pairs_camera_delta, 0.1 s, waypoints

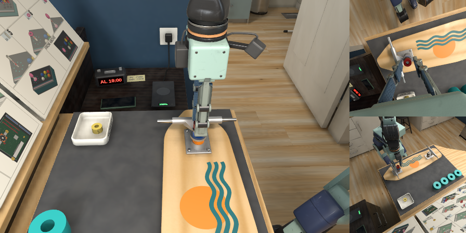R 51 6 560, 0 77 64, 4 64 -77, 37. Base. Camera 466, 0 -77 -64

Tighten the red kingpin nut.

position x=+0 y=+0 z=+0 rotation rx=-0.1 ry=-0.6 rz=-0.4 grip=+8 | base forward=+0 left=+0 turn_left=+0.0
